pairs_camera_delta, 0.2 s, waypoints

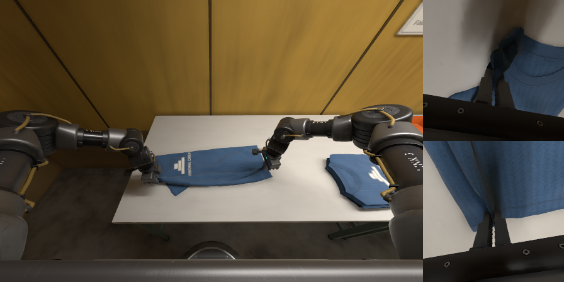R 291 145 768, 0 65 76, -12 -76 64, 6. L -282 197 720, 0 64 76, -12 -76 64, 6. Base. Head 0 48. Camera 1507, 0 -67 -74

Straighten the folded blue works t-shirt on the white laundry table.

R: position x=-2 y=-27 z=-6 rotation rx=+1.5 ry=+0.0 rz=+0.0 grip=-5 | L: position x=-2 y=-27 z=-5 rotation rx=+1.5 ry=+0.0 rz=+0.0 grip=+1 | base forward=+0 left=+0 turn_left=+0.0
